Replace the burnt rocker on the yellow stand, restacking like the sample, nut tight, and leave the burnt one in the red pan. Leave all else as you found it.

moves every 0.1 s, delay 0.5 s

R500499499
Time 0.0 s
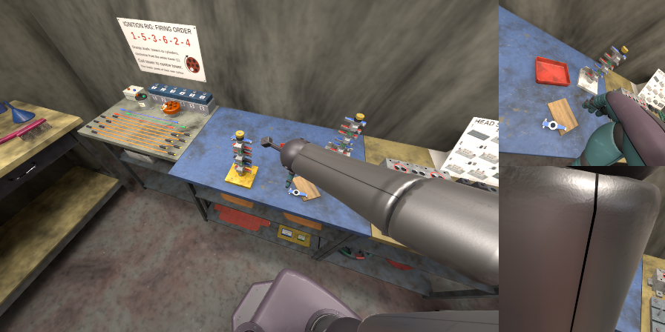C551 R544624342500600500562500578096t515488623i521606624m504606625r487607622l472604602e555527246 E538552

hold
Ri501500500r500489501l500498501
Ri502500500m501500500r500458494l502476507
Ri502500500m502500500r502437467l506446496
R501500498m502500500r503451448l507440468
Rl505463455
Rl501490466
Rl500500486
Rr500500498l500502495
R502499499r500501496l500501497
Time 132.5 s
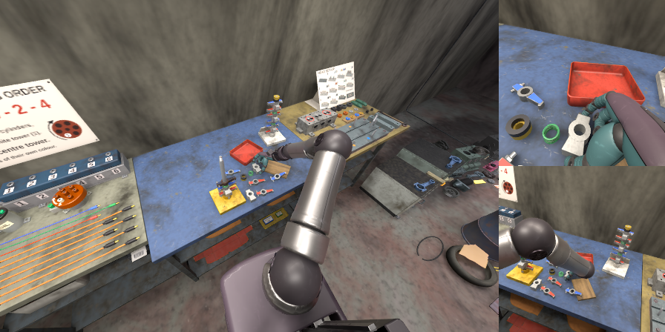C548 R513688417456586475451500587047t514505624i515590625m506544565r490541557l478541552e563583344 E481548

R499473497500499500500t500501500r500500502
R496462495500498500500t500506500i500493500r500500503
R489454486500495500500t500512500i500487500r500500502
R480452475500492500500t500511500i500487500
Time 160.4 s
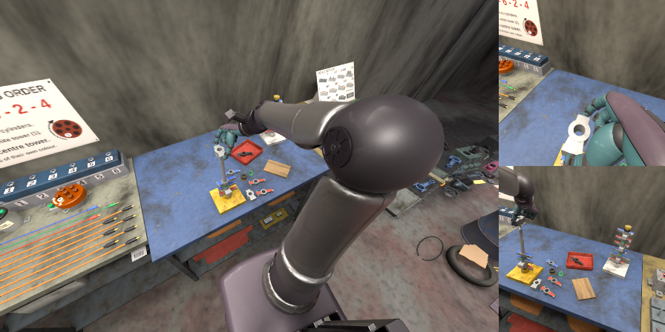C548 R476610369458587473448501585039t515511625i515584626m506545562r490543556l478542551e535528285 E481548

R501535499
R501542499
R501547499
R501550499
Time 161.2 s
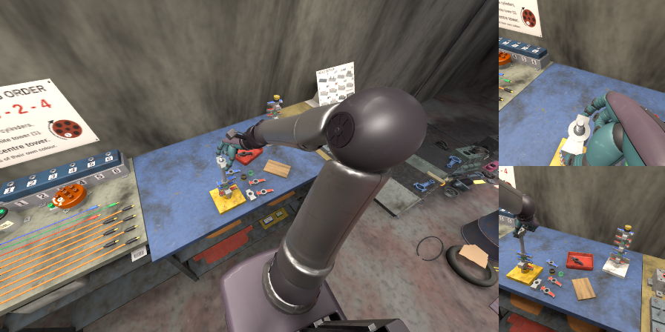C548 R476629369458587474448500585039t515511625i515584626m506545562r490543556l478542551e541531296 E481548

R501520498
R501512498t501520498i501482498
R500506499t500507500i500494500
Rt500499500i500501500
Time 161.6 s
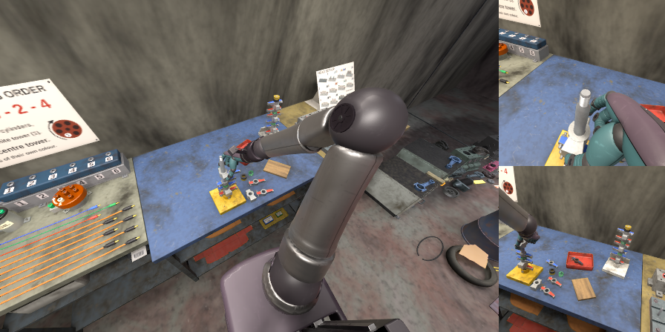C548 R476645369458587474448500585039t515511625i515584626m506545562r490543556l478542551e548538309 E481548

Rt500497500i500503500
Rt500495500i500504500
Rt500494500i500505500m500499505r500498504l501498502
Rt500496500i500503500m500498507r500499504l500499502
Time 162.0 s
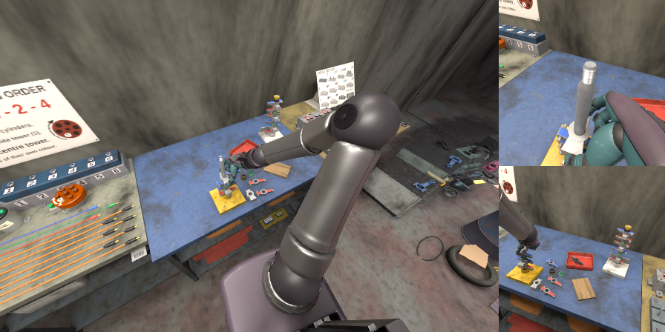C548 R476650369458587474448500585040t515510625i515584626m506545562r490543556l478542551e552542314 E481548

Rm500499508r500498507l500498505
Rm500500506l500500504
Rm500500505r500500503l501500502
Rr500500502l501500502
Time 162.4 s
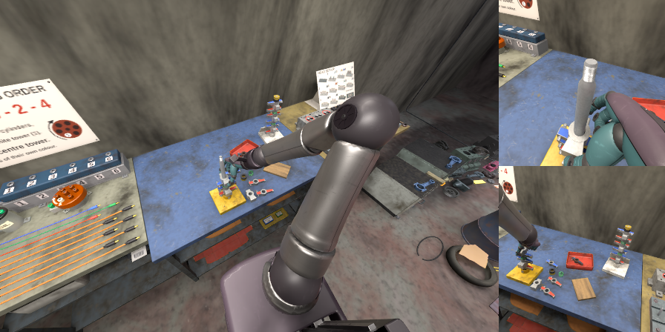C548 R476651369458587474448500585047t515505625i515589626m506545563r490542557l478541552e552542315 E481548

Rr500500502l500500502
hold
Rr500500501l500500501
hold
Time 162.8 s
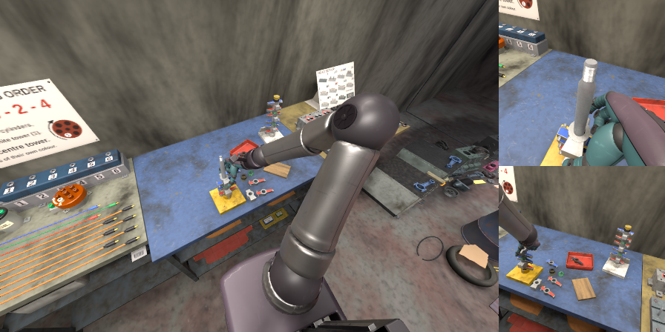C548 R476651369458587474448500585049t515503625i515590626m506544573r490541563l478540556e552542315 E481548

R501499499
R501498499l501499501
R501495499
R502492500
R509490505
R520490512
R533491520
R543493527
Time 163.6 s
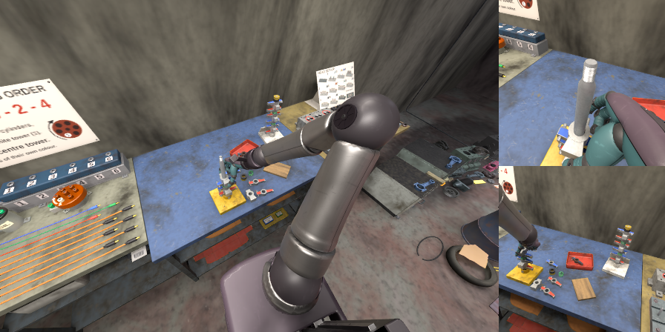C548 R476650369458587474448500585049t515503625i515590626m506543574r490541566l479539559e552542314 E481548

R549498527t500510500i500489500
R551505523
R551516514500499500500t500510500i500490500
R551526505t500508500i500495500
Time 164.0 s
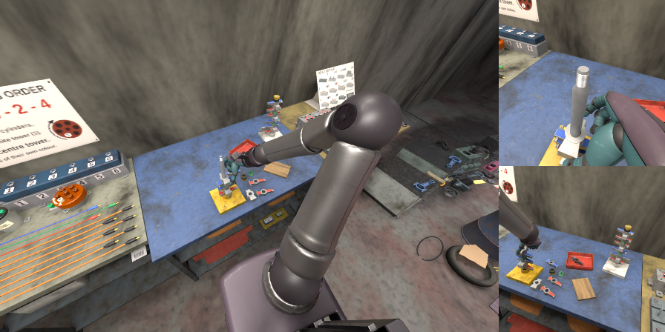C548 R479648372458587474448500585049t515503625i515590626m506543574r490540566l479539559e551540312 E481548

R550535497500498500500t500502500i500496500
R549541492t500502500
R546545489500498500500i500496499
R542547489500498500500t501509499i501490499m500500498r500500499l500500499
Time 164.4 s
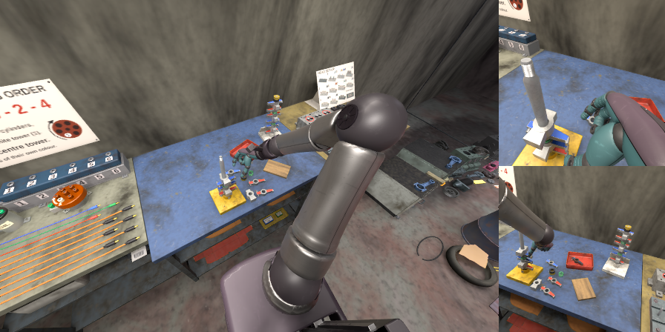C548 R494647380458587474448500585036t515512625i515581626m506543574r490540566l479539559e555542313 E481548

R533549491t500502500i501500500m500500501r500500501l500500501
R522551493500498500500i500503501m500500501l500500501
R512547496i499505500r500500501
R505538497e514529517
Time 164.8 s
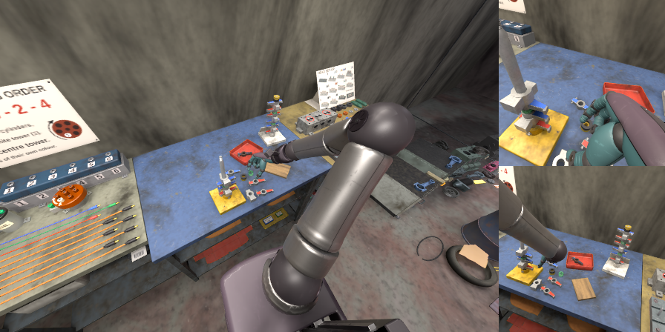C548 R510659380458587473446500584029t515516625i515576626m506543574r490540566l479539559e566550317 E481548

R502525499
hold
hold
hold
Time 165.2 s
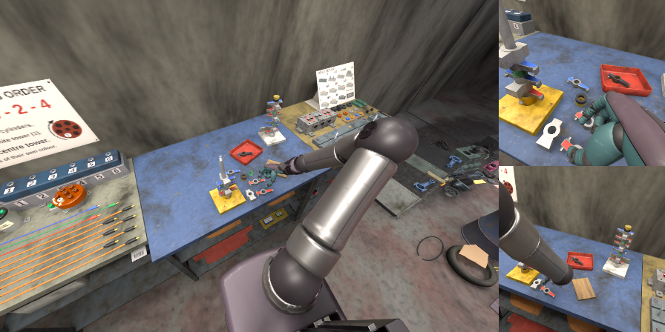C548 R520675377458586472445500583025t515519625i516575626m506543574r490540567l479539560e576562322 E481548

hold
hold
hold
R499499499
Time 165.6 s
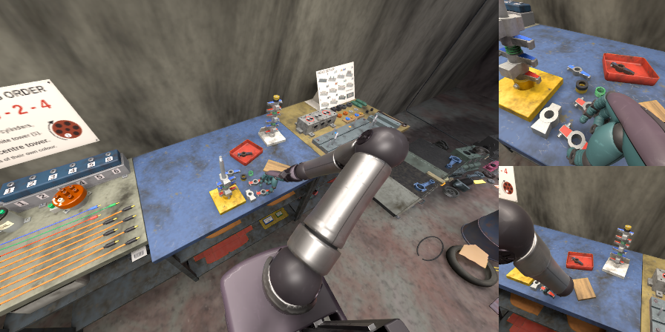C548 R521683377458586472444500583026t515519625i515576625m506543574r490540567l479539560e578567325 E481548

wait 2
R499502498500499500500
R499505498
R499511498500498500500
R499515499501497500500t500507499i500496500
R499516499501497500500
R499513499t500506500i500496500
R500508498500498500500t500503500i500496500
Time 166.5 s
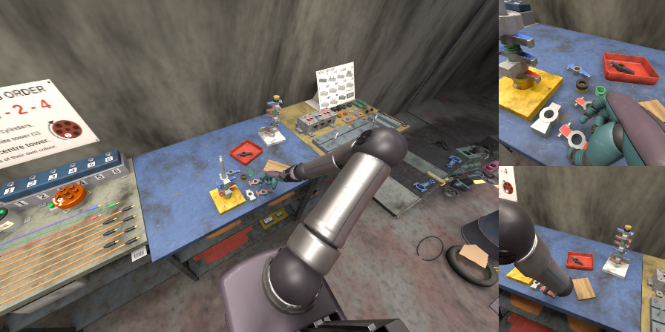C548 R521684377459587472444500583026t515519625i515576625m506543574r490540567l479539560e578567325 E481548

R500503499500499500500t500503500i500496500
Rt500504500i500496500
Ri500496500
Rt500499500i500499500
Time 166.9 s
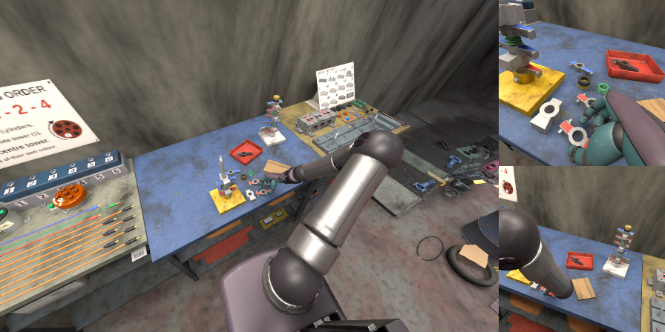C548 R521688377459587471442500581019t515524624i515573625m506543574r490540567l479539560e579572327 E481548

Rt500507498i501492498m500500499r500500498l500500499
R500497499t501516495i502483495m500500497r500500497l501500497
R500491499t502522493i503479493r500500497
R500480499m500500497r500500497l501500497
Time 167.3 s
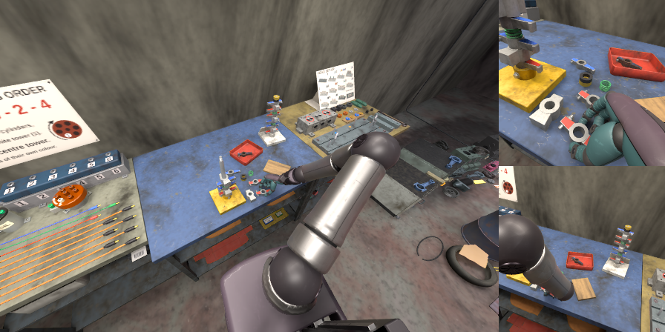C548 R521690377460587470441500580014t515527624i515569625m506543574r490540567l479539560e579573328 E481548

R499467499t502522493i503479493m500500497r500500497l501500497
R497454499m500500497r500500497
R495444499500498500500m500500497r500500497l500500498
R491437498500497500500
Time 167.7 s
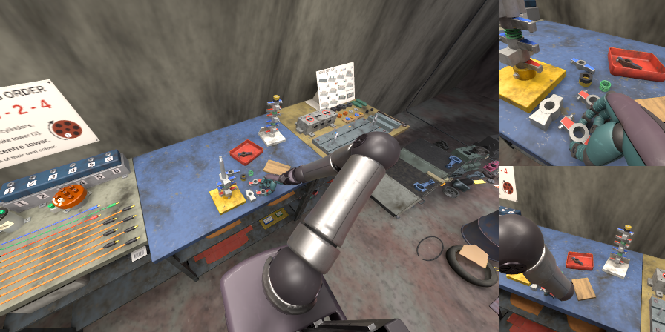C548 R521690377460587470441500581012t515529624i515567625m506543572r490540564l479539558e579573328 E481548

R488433499500496500500m500500497r500501497l500500498
R486431498500495500500
R485429499500495500500m500500497l500501498
R484428499500494500500m500501498r499501498
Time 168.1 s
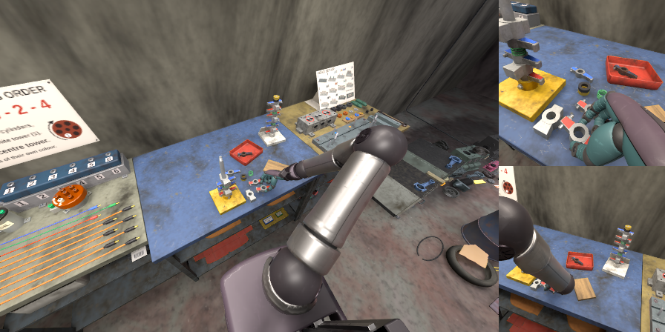C548 R520677377460587471441500580011t515529624i515567625m506543568r490540560l479539555e575562323 E481548

R484428499500494500500
R484428498499494500500
R485429498499495500500m500501499r500502499l500501499
R483432498499495501500
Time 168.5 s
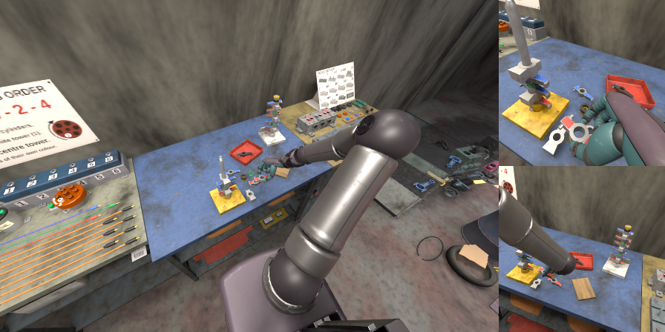C548 R517658377461587469437500578011t515529624i515567625m506543565r491541558l479539553e567551316 E481548

R479438497500495501500
R472447495500495501500
R466458494500495500500
R458471492500495500500
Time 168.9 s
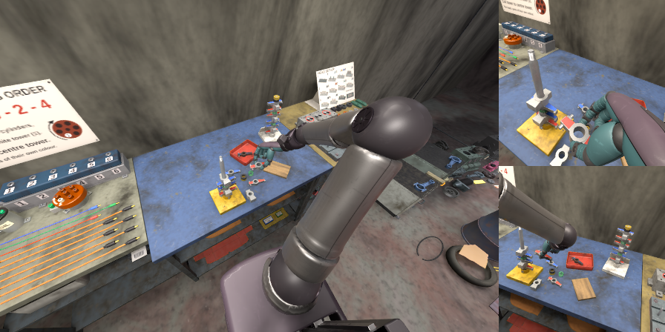C548 R512632377464587466432500573012t515529624i515567625m506545563r490542556l478540551e555538304 E481548

R450483490500495500500
R445493488500495500500
R441499487500496501500
R446502488500496501500
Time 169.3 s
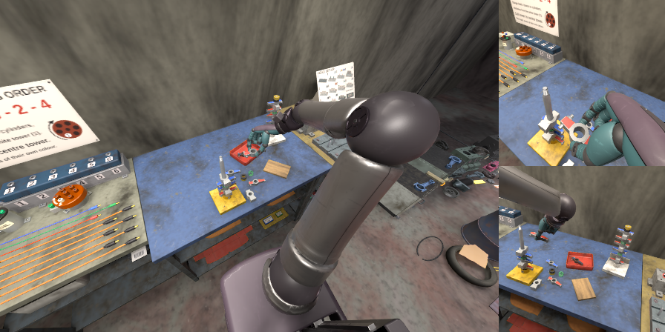C548 R504614376465587464428500570012t515529624i515567625m506545563r490543556l478541551e548533298 E481548

R456502490500497501500
R471501493500498500500
hold
hold
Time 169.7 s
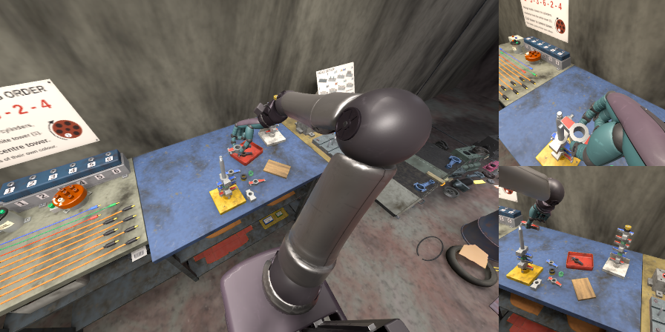C548 R489610373467587463425500566012t515529624i515567625m506545563r490543556l478541551e544532297 E481548

hold
R500499499
hold
hold
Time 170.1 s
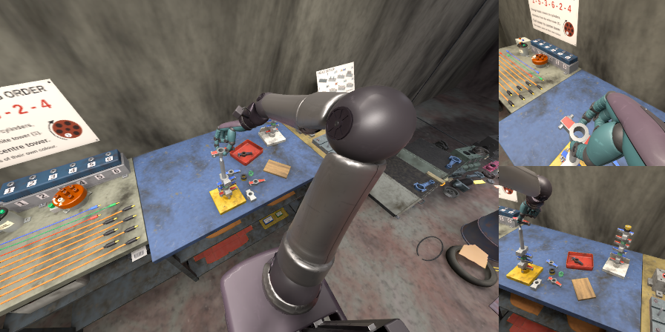C548 R475611370468587461422500563012t515529624i515567625m506545563r490543556l478541551e541532299 E481548

R501501499500499500500
R501503499500498500500
R502507499500496500500
R501510498500495500500
R501516498
R501521498500497500500
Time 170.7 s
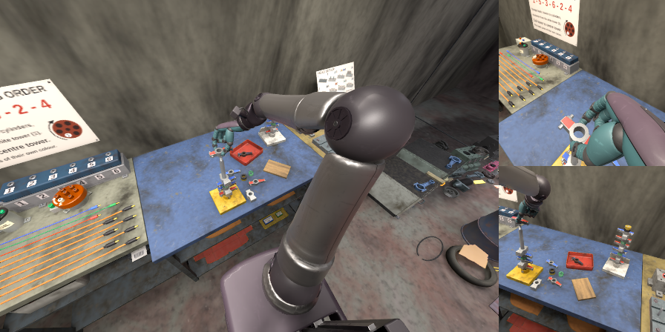C548 R475611370468587461422500563012t515529624i515567625m506545563r490543556l478541551e541532299 E481548

R501527498
R501531499
R501538499
R501544499
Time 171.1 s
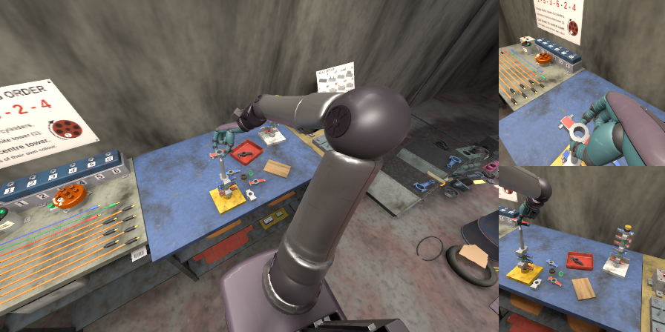C548 R475613370470587460420500560012t515529624i515567625m506545563r490543556l478541551e542533301 E481548

R501549499
R501550499
R501543499501500500500
R500534499
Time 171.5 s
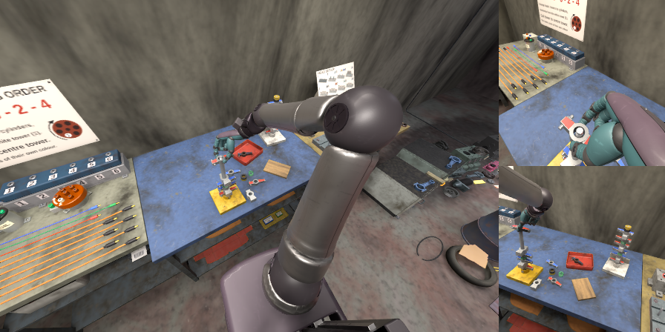C548 R475624370471586459419500558012t515529624i515567625m506545563r490543556l478541551e544536307 E481548

R500522498
R500513498t502516495i503484496l500501500
R500506499t500506499i501495499l500501500
R500503499t500499500i500501500l500499500
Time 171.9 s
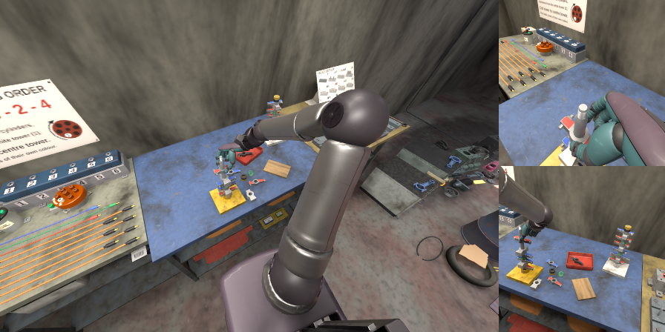C548 R475638370471586459419500558012t515529624i515567625m506545563r490543556l478541551e546540314 E481548

Rt500497500i499503500l500499500
Rt500495500i499505500
Rt500492500i500506500m500499505r500498504l501499503
R501499499t500494500i500503500m500499506
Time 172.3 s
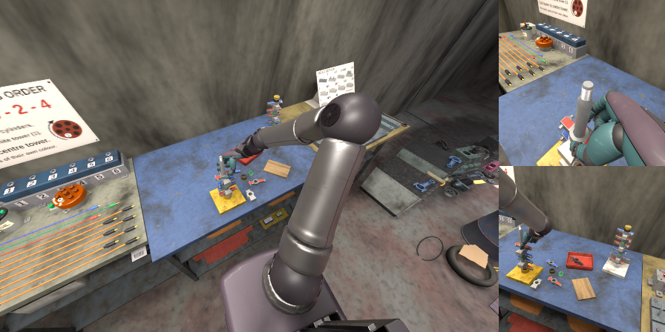C548 R475645370471587460419500558013t515529624i515567625m506545563r490543556l478542551e548545320 E481548

Ri501501500m500500506r500498507l501499506
Rm500500506r500499504
Rm500499505r500500504
Rr500500502l500500502
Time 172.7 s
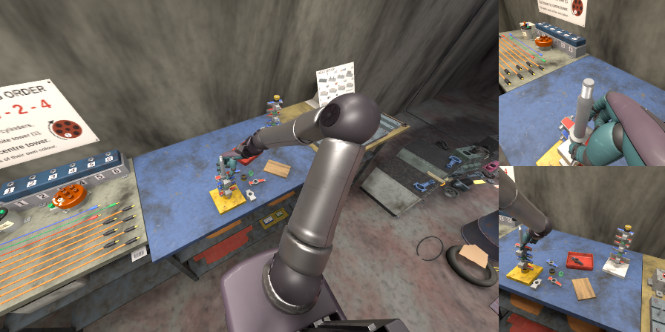C548 R475646370471587460419500558021t515523624i514573625m506545564r490543557l478540551e548545320 E481548

Rm500500502r500500502
Rr500500502l500500502
hold
Rr500499501
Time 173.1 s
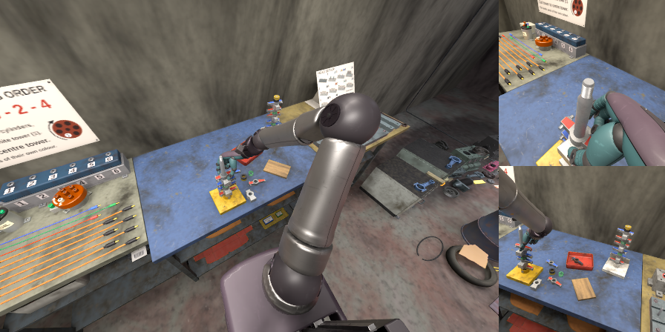C548 R475646370471587460419500558024t514520624i515574625m506544572r490541563l479539557e549545320 E481548

hold
hold
R501500499
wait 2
R501498499
R501496499
R501493500
R503491503
R511490514
R520491527
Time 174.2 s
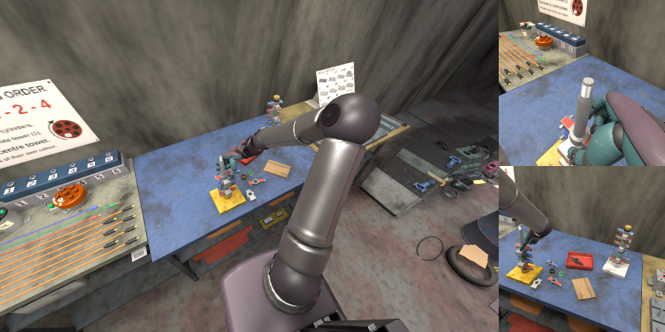C548 R475646370471587460419500558025t514520624i515574625m506544574r490540566l478539559e549545320 E481548

R529493540
R534496546500501500500t501501500
R535504547500503500500t501506499i500495499m500500499r500501499l501500499
R535514544500506500500t501501500i499500500m499500500r500501500l501500500
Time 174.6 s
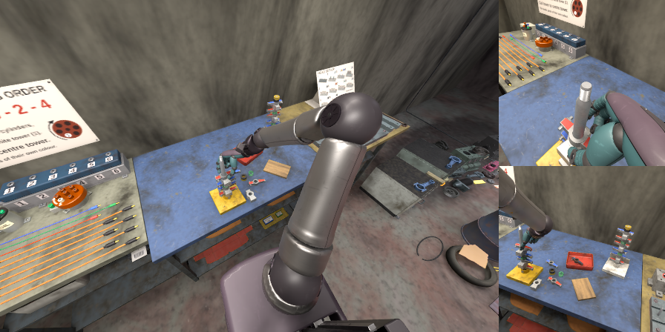C548 R476644371471587460419500558025t514520624i515574625m506544574r490540566l478539559e548544319 E481548

R533527541500510500500t500499500i500501500
R532538537500513500500m500500501r500500501
R531546535500515500500
R531551533500516500500
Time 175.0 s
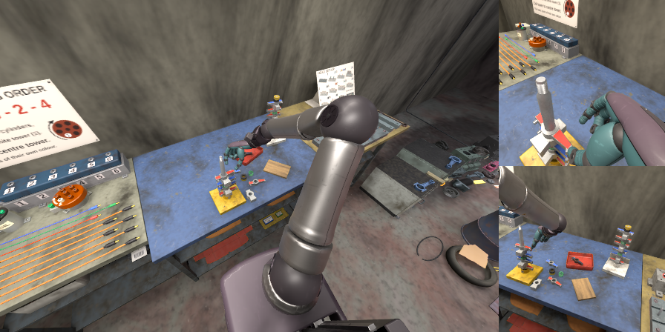C548 R486642385470587460419500559022t515521624i515573625m506544574r490540566l479539559e551548324 E481548

R528553530501516500500
R525554526501516500500
R518554518501516500500
R512553511501515500500
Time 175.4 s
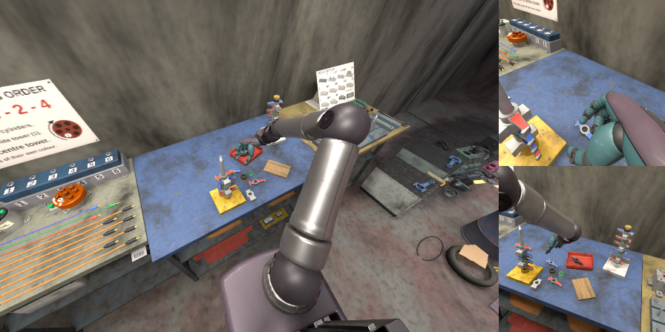C548 R496653398466586463427500569023t515520624i515574625m506544574r490540566l479539559e555557331 E481548

R506545504500512500500
R502534501500508499500
R501519499500505499500
R500509499
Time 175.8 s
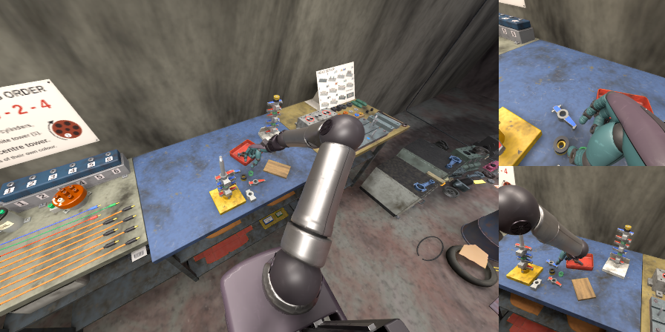C548 R504670407459586470440500580024t515520624i515574625m506544575r490540566l479539559e561569338 E481548

hold
hold
hold
R500501499
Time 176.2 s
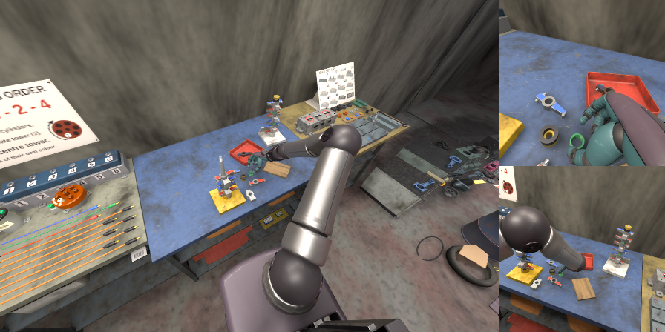C548 R505683409457586475450500586024t515520624i515574625m506544575r490540566l479539559e564577341 E481548

R500505499
R500511499
R500515499t500504500i500496500e500512506
R499515499e500513506
R499512499t500504500e500510504
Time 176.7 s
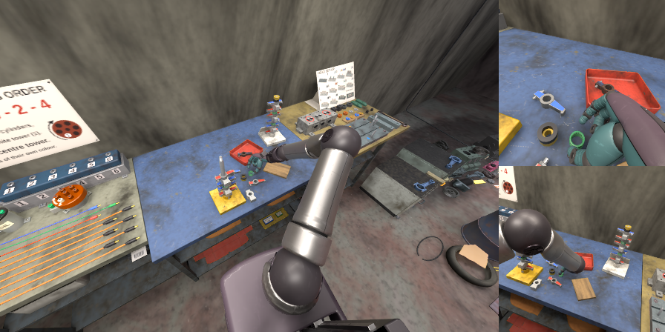C548 R505684409457587475450500587024t515520624i515574625m506544575r490540566l479539559e564577341 E481548

R499508498t500503500i500496500e500507503
Rt500503500e500504502
Rt500503500i500497500
Rt500503500i500497500
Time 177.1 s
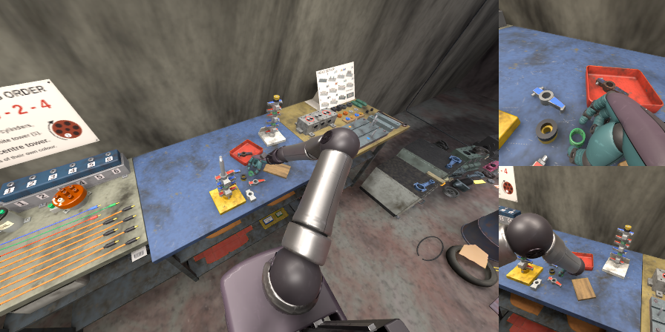C548 R505688409457587475450500587020t515523624i515571625m506544575r490540566l479539559e565580342 E481548

Rt500503500i500496500
Rt499500500i499500500
R500496499t500507498i500494498m500500498r500500498l500500499
R500491499t501514496i502487496m500500497r500500497l500500497
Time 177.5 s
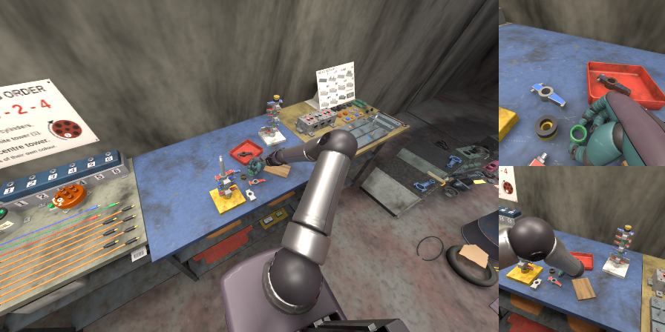C548 R505690409457587475450500587014t515527624i516568625m506544575r490540566l479539559e565582343 E481548

R500480499t502517495i503483495m500500497
R500467499m500500497r500500497l501500497
R499454497t502517495m500500497r500500497
R497443495m500500497r500500497l500500498
R495436491m500500497r500500497l500500498
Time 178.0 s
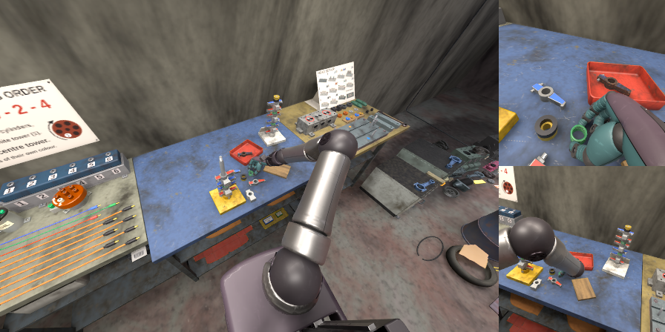C548 R505689409457587475450500587011t515529624i515566625m506544573r490540565l479539558e565581342 E481548

R493431488500499500500m500500497l500500498
R492429486m500500497r500501497l500501498
R491428485500498500500e479453466
R491428484m500500497l500501498e478456464
